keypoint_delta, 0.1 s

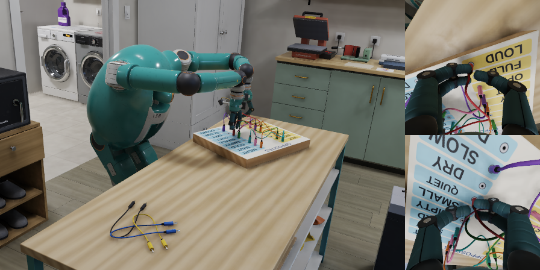R 177 626 1754, 0 100 -1, 35 1 94, 5, tips 0 -12 130, 12 10 130, -12 11 130. L 228 627 1930, 0 100 1, 95 0 31, 3, tips 0 11 130, 12 -10 131, -12 -9 131. Base. Camera 705, 2 35 94, 100 -6 0

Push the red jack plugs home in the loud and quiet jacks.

R500504500501500504498500496t500504500i500495500m500496500 L500504500496499499504499502t500496500i500505500m500504500 B500500500
